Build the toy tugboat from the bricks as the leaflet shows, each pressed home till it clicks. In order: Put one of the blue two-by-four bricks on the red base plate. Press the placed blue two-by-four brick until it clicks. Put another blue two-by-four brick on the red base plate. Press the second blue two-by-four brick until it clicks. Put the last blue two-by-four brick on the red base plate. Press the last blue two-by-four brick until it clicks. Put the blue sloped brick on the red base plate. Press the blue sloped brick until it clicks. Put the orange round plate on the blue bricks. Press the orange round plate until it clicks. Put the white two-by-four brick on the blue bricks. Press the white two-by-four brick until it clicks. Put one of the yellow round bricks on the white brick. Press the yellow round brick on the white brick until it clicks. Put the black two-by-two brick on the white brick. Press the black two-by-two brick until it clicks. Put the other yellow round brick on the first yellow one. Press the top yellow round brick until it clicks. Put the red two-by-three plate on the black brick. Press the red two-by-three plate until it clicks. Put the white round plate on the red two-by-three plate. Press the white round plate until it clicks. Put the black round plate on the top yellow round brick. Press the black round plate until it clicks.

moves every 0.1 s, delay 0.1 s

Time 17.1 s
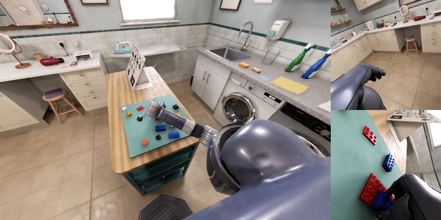C545 R494640379540590517469496595015t515526624i515566624m506545562r490543556l478542551e553614320 L391586220495592539592519466096t515512623i521394624m504394625r487393622l472396602e449603151 E467545

R503504500t503534486
R503498500
R503497501
R503497500
Rt504532487i506468486
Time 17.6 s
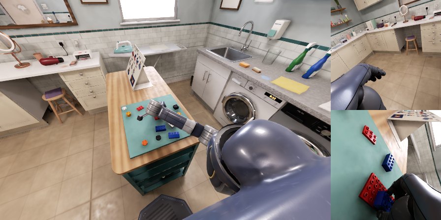C545 R495639378540590515469498595014t515527624i515567625m506545562r490543556l478542551e554614319 L391586220495592539592519465096t515512623i521394624m504394625r487393622l472396602e450603150 E467545

hold
hold
R500496500
R501494500
R501495500e502496503
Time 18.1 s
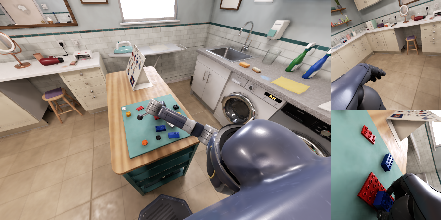C545 R495638379540590515469498595014t516527624i516567625m506545562r490543556l478542551e554613320 L391586220495592539592519466096t515512623i521394624m504394625r487393622l472396602e450603150 E467545

hold
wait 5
R500500499
hold
hold
hold
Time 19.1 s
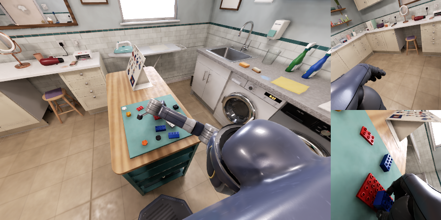C545 R495637379540590515469498595014t516527624i516567625m506545562r490543556l478542551e554613321 L391586220495592539592519466096t515512623i521394624m504394625r487393622l472396602e450603151 E467545

R501500499502499499500
R500502499503499498500
R500506499
R500508500501500500500
R501505500
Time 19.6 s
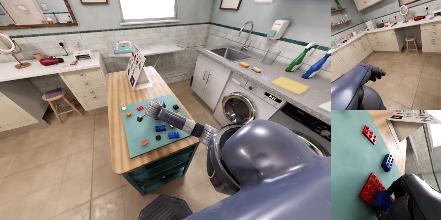C545 R495640379542589518469496595014t516527624i516566625m506545562r490543556l478542551e554614320 L391586220495592539592519466096t515512623i521394624m504394625r487393622l472396602e450603151 E467545

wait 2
R500502499
R500503499
R499505499
R499508498
R499511498
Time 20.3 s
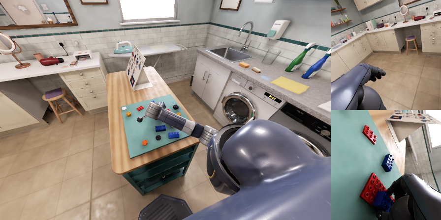C545 R495640379542589519469495595014t516526624i515566625m506545562r490543556l478542551e554614320 L391586220495592539592519466096t515512623i521394624m504394625r487393622l472396602e450603151 E467545

R499514498
R499517498
R499519498
R499520498
R499519498
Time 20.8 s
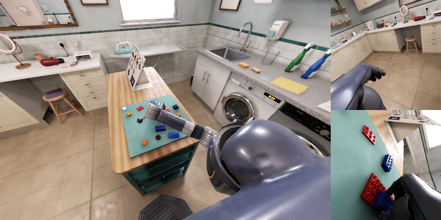C544 R494640380541588522469491595014t515526624i515566624m506545562r490543556l478542551e553615320 L391586220495592539592519466096t515512623i521394624m504394625r487393622l472396602e449604152 E467545

R500512499
R500506499
R500505499
hold
Rt503534487i505470488
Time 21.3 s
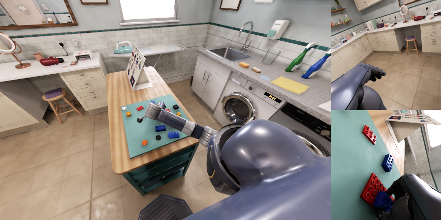C545 R495640379541589520469494595014t515526624i515566624m506545562r490543556l478542551e554615319 L391586220495592539592519466096t515512623i521394624m504394625r487393622l472396602e450603151 E467545

hold
R500506499
R498510499
R498514498e500500499
R497517498
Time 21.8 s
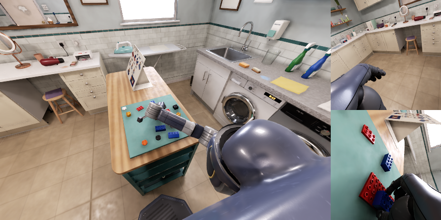C545 R495640380542589520469493595014t516527624i517566625m506545562r490543556l478542551e554615320 L391586220495592539592519466096t515512623i521394624m504394625r487393622l472396602e449604152 E467545

R497520498
R497524498
R497526498
R497527498
R498525499
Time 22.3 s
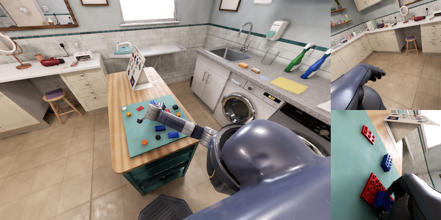C544 R494640381541588523470490595014t515526624i516566624m506545562r490543556l478542551e553615321 L391587220495592539592519466096t515512623i521394624m504394625r487393622l472396602e449604153 E467545

R499517499493499499500
R500510499
R500509500
hold
hold
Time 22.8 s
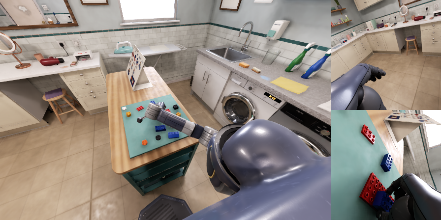C545 R495640380542589520470492595015t516526624i517566625m506545562r490543556l478542551e554615320 L391586220495592539592519465096t515512623i521394624m504394625r487393622l472396602e449604151 E467545

hold
R498513498
R498517498
R498521498
R497524498
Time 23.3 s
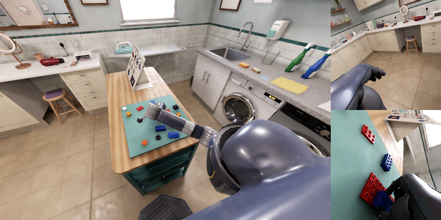C544 R495640380542588521470492595014t516526624i517566625m506545562r490543556l478542551e553615320 L391586220495592539592519466096t515512623i521394624m504394625r487393622l472396602e449604152 E467545

R497528498
R497531498
hold
R498529498
R499521499
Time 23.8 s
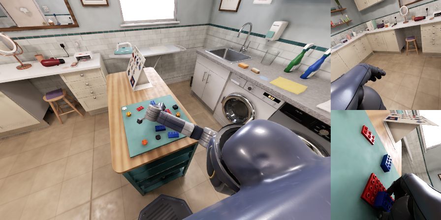C544 R494641381541588523470489595014t514526624i515566624m506545562r490543556l478542551e553616321 L391587221495592539592519466096t515512623i521394624m504394625r487393622l472396602e449604154 E467545

R501513499e502498503
R501511499
R500512499
hold
hold
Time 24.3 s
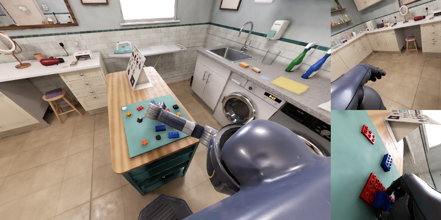C545 R495640380542589521470492595014t516526624i517566624m506545562r490543556l478542551e554614320 L391586220495592539592519466096t515512623i521394624m504394625r487393622l472396602e449603151 E467545

R498516499
R498520498
R498523498
R498527498
R497530498
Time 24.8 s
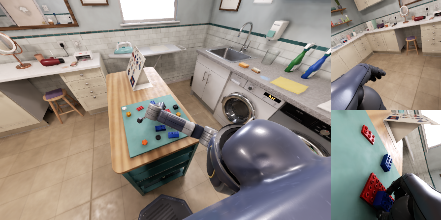C544 R495640381541588522470490595014t515526624i516566624m506545562r490543556l478542551e554615320 L391586220495592539592519466096t515512623i521394624m504394625r487393622l472396602e449603152 E467545

R497533498
R498534498
R499532498
R500523499
R499504505499500500500
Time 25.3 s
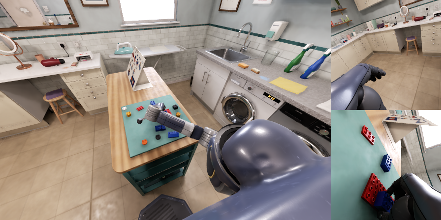C544 R494641382541588524470488595014t514527624i515566624m506545562r490543556l478542551e553616321 L391586221495592539592519466096t515512623i521394624m504394625r487393622l472396602e449604154 E467545

hold
hold
hold
hold
R500510500
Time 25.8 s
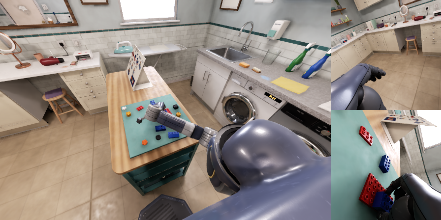C545 R494640381541588525471487595015t515526624i518565625m506545562r490543556l478542551e554615319 L391586220495592539592519465096t515512623i521394624m504394625r487393622l472396602e449603151 E467545

R499514500
R499517499
R499521499
R499524499
R499527499
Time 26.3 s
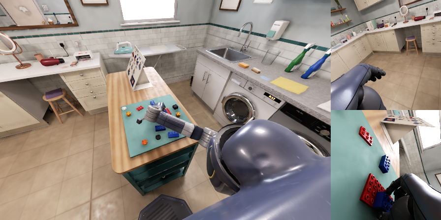C544 R494640382541587527471485594015t514526624i517565625m506545562r490543556l478542551e553616319 L391586220495592539592519466096t515512623i521394624m504394625r487393622l472396602e449604152 E467545

R500528499
R500526500
R501517500
R503509501
R502508501
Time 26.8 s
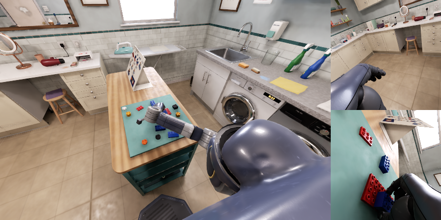C544 R494640382541587527471484594014t513527624i517566624m506545562r490543556l478542551e553616319 L391586220495592539592519466096t515512623i521394624m504394625r487393622l472396602e449603153 E467545

hold
hold
R501503501500500500500t503526491i501476491
R501497502503500500500t501509498i500491498
R501491504505500500500t500499500i500501500e502496503
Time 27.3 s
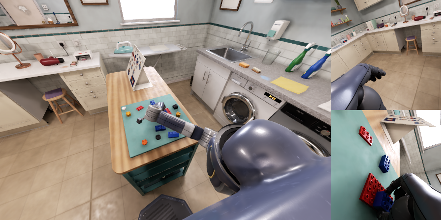C545 R494640381540587527471485594015t515526624i517566625m506545562r490543556l478542551e554616318 L391586220495592539592519466096t515512623i521394624m504394625r487393622l472396602e450603151 E467545

R500488503505501501500t500498500i501502500
R500491501t500497500i501503500
R500494499500500500500t500496500i501503500
R501484500495499499500t500494500i499506500m500499505r500498503l501498502
R502473501491499498500t501496500i498504500m500498507r500499503l500499503
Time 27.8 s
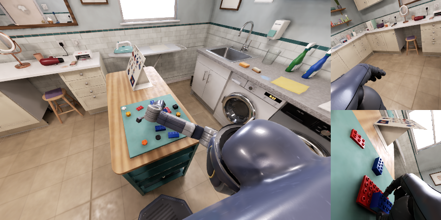C545 R494635382540586531472480594020t514522624i518570625m506545562r490543556l478542551e554615319 L391586220495592539592519466096t515512623i521394624m504394625r487393622l472396602e450603151 E467545

R501479500493499499500t501498500i498502500m500499509r500498507l501498505
Rt500501500i498500500m500500506r500500504l500499503
Rt500501500m500500505r500500504l501498503
Rr500500502l501499503
Rr500500502
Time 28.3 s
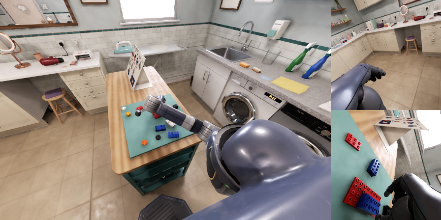C545 R494628382541588523470489595025t515519624i515574625m506543572r490541563l478539556e552611323 L391586220495592539592519465096t515512623i521394624m504394625r487393622l472396602e450603150 E467545

Rr500500502
R501501500t500509500i500493500r500499502l500501501
R501503500499500500500t500512500i500489500
R501504500498500500500t500512500i500489500
R501504500498500500500t500505500
R501504500498500499500t501508498i501492498m500501499r500500499
